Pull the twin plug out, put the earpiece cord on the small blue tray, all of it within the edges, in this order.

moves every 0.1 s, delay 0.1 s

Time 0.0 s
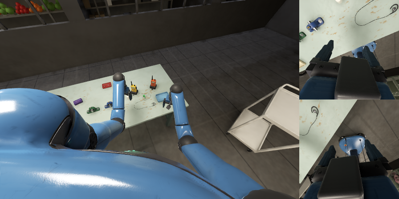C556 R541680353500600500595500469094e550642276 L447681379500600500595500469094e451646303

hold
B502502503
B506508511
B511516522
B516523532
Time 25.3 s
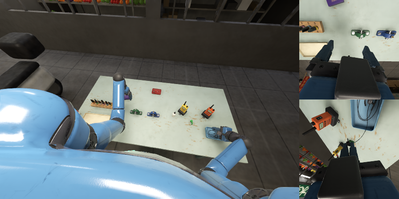C556 R630702318486579559493559419009e571653240 L447681379500600500595500469094e451646303

R527516532491513508500
R535517522491514507500
R536517507492513505500
R534517492492512504500
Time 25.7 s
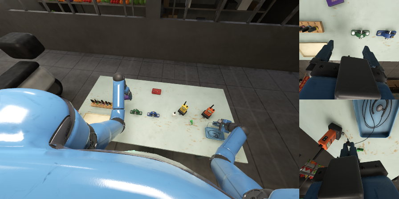C556 R642711332486586550467544416009e586646254 L447681379500600500595500469094e451646303

R528516479492510503500
R521514472493508501500
R514513472493506500500
R509513474494504500500
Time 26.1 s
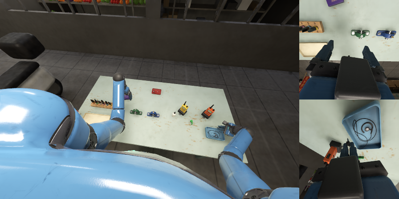C556 R653719323490590542454533418009e595641257 L447681379500600500595500469094e451646303

R505514480495502499500
R502516485496501499500
R500515488496500499500
R499513490496500499500
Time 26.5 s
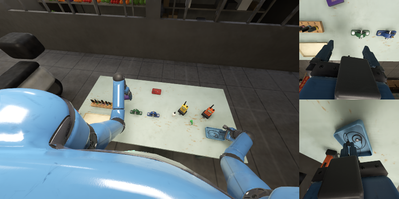C556 R655725315492593535452527417009e596641255 L447681379500600500595500469094e451646303

R499510493
R499506496499500499500
R500503498
hold
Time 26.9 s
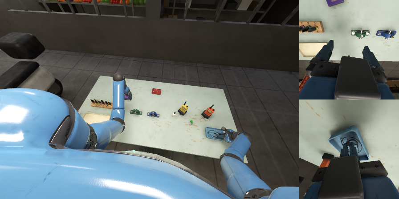C556 R654729312493594532452525416009e596641255 L447681379500600500595500469094e451646303

hold
hold
hold
R500504500
R499508499500500500513
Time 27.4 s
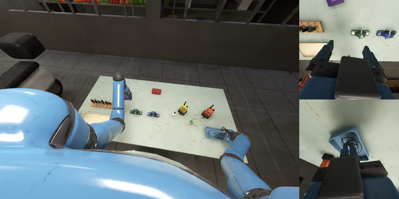C556 R654729312493594532452525416009e596641255 L447681379500600500595500469094e451646303

R499506499
hold
hold
hold
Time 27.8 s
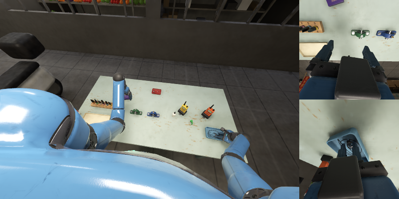C556 R654732312493594532452525416022e598640256 L447681379500600500595500469094e451646303

R500496500
R500491500
R500485500
R500478500500500501507
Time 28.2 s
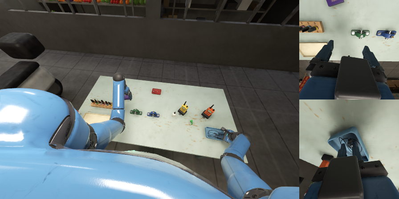C556 R654730312493594532452525416022e596641255 L447681379500600500595500469094e451646303

R500471498501499502500
R500466494502498504525
R501462490504498507500
R501459487506497510529
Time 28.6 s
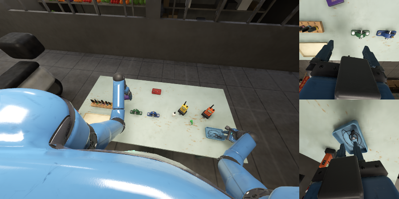C556 R654717311490594534452525416035e593644252 L447681379500600500595500469094e451646303

R501459486506497511500
R501462486506497511509
R501472489504497508500
R501482494503498505500
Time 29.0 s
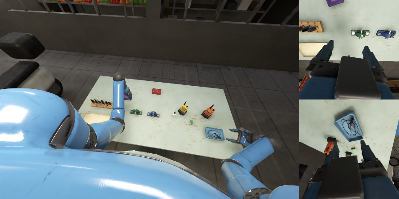C556 R655700305475588541452525416070e597643248 L447681379500600500595500469094e451646303

R500491498
hold
R500500500500500501500
hold
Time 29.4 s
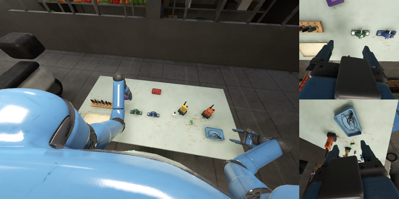C556 R655695303470585543452525416070e598642248 L447681379500600500595500469094e451646303

hold
hold
hold
R500500499
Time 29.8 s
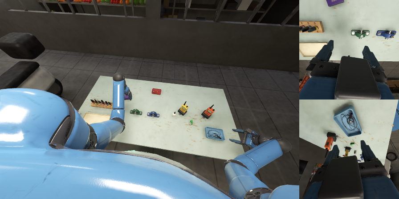C556 R655695303469585543452525416070e599642248 L447681379500600500595500469094e451646303

hold
hold
hold
hold
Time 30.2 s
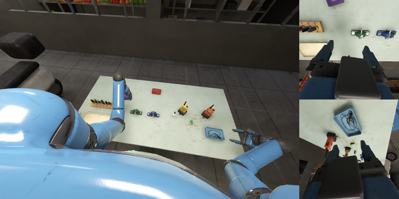C556 R655695303469585543452525416070e599642248 L447681379500600500595500469094e451646303

hold
hold
hold
hold
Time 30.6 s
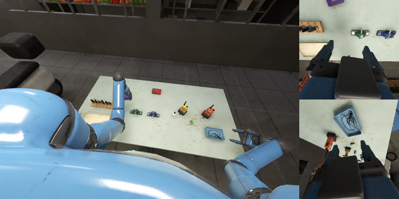C556 R655695303469585543452525416070e599642248 L447681379500600500595500469094e451646303

done
